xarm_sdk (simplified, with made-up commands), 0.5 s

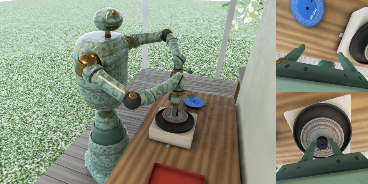R 529 -66 153, 0 1 -100, 2 -100 -1, 48. L 477 181 174, 0 0 -100, 0 -100 0, 110. Base. Camera 682 -1038 837, -33 80 -50, 93 37 0
right.set_servo_cartesian([528.7, -66.1, 153.0, -179.4, -0.3, 0.9])
right.set_gripper_position(374)
left.set_servo_cartesian([476.6, 181.1, 173.6, -179.9, 0.0, 0.1])
left.set_gripper_position(850)
base.move(0.0, 0.0, 0.0)

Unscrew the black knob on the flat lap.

right.set_servo_cartesian([528.2, -65.7, 152.4, -179.6, 0.3, -58.9])
left.set_servo_cartesian([476.7, 181.1, 173.6, -179.9, 0.0, 0.1])
base.move(0.0, 0.1, 0.0)
